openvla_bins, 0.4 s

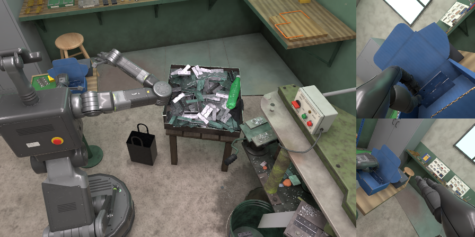R -408 -287 1585, -11 48 87, -50 -78 37, 29, tips 56 104 74, 27 143 97, 5 153 102, -17 142 102, -40 122 85. L -716 -232 1763, -27 12 96, 16 98 -8, 1, tips 14 -37 124, 22 -54 125, 6 -53 124, -10 -43 56, -22 -42 51. Base. Camera 2017, -2 -67 -74

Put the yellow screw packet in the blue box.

128 128 128 128 128 128 79 128 128 128 128 128 128 128 128 128 128 128 128 128 128 128 128 128 128 128 128 128 50 129 135 128 128 120 128 128 121 128 128 129 131 129 130 132 128 128 128
